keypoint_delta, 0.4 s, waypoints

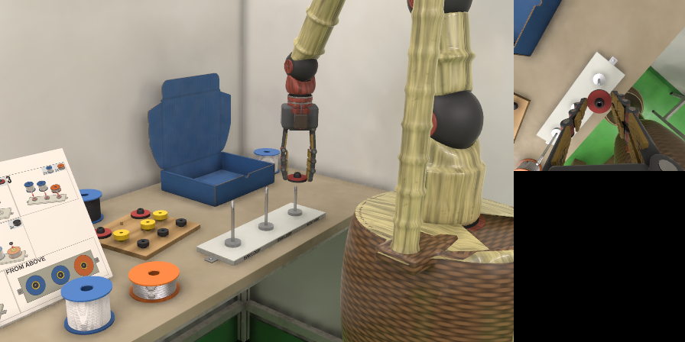R 113 451 1418, 0 100 -1, 100 0 3, 50. Base. Camera 596, 0 30 95, 100 -1 0

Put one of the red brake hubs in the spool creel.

R500517529510500499488500499 B500500500
